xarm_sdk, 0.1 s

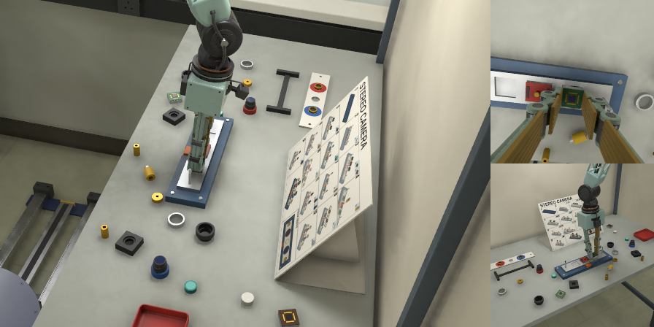R 643 253 867, -9 -5 -99, 0 -100 5, 35. Base. Camera 889 -829 1851, -9 74 -67, 98 19 8
arm.set_servo_cartesian([642.8, 252.5, 866.5, 176.9, 5.4, -0.1])
arm.set_gripper_position(169)
base.move(0.0, 0.0, 0.0)

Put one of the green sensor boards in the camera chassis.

arm.set_servo_cartesian([642.8, 252.5, 863.5, 176.9, 5.3, -0.1])
arm.set_gripper_position(122)
